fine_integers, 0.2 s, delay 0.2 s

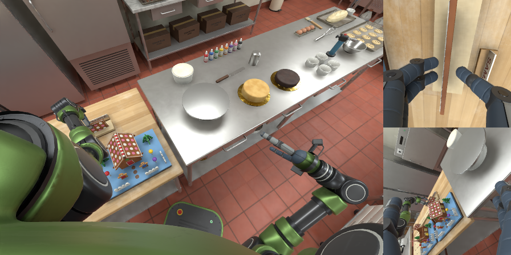R 417 -191 1247, 57 74 -36, 22 -56 -80, 126, tips 0 -75 146, 12 74 147, -12 74 147. L 431 752 947, -5 -6 -100, 70 71 -8, 25, tips 0 21 145, 12 -20 146, -12 -20 147. Base. Camera 98 20 1773, 50 13 -86, 26 -97 0
41675,-19054,124695,-20236,1154,-7804,12610,0,-7491,14556,1151,7365,14673,-1152,7365,14673,43063,75163,94651,-11826,-28800,1133,2452,0,2131,14536,1152,-2039,14618,-1152,-2024,14685,0,0,0

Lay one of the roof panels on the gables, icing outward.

41673,-19076,124692,-20218,1153,-7813,12610,0,-7483,14560,1151,7360,14675,-1152,7360,14675,43047,75132,94577,-11830,-28798,1130,1457,0,1631,14536,1152,-1639,14618,-1151,-1424,14685,-23,13,1
